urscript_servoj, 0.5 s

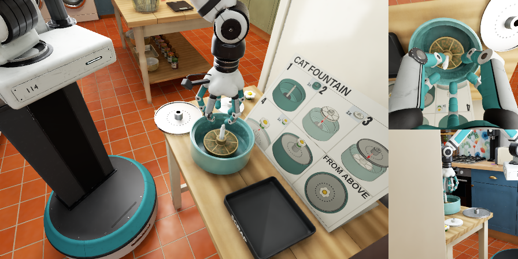R joints -27 34 101 0 46 -63, 546 249 155, -1 0 -100, 0 100 0, 56, tips 0 -36 146, 34 -11 146, 21 29 146, -21 29 146, -34 -11 147. Torso joints 725. Base. Camera 761 -185 573, -40 58 -71, 81 58 2
servoj([-0.4692, 0.5921, 1.7541, 0.0079, 0.7984, -1.1053])
rq_move(165)
set_thumb([0.000, -0.036, 0.146])
set_index([0.034, -0.011, 0.146])
set_middle([0.021, 0.029, 0.146])
set_ring([-0.021, 0.029, 0.146])
set_little([-0.034, -0.011, 0.147])
set_torso([0.725])
set_base([0.000, 0.000, 0.0000])

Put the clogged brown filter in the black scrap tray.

servoj([-0.4493, 0.6411, 1.6980, 0.0027, 0.8015, -1.1212])
rq_move(164)
set_thumb([0.000, -0.037, 0.146])
set_middle([0.022, 0.029, 0.146])
set_little([-0.035, -0.012, 0.146])
set_base([0.000, 0.000, 0.0005])
